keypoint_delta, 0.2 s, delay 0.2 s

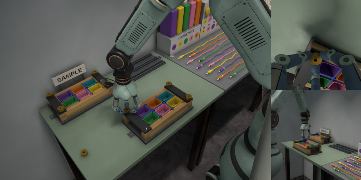R -64 635 592, 1 100 0, 81 -1 59, 18, tips 0 -17 145, 14 9 146, -15 8 146. Base. Camera 1496, -3 67 74, 100 5 0

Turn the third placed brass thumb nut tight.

R500498499510500526490500477t500501499i498499499m502498499 B500500500
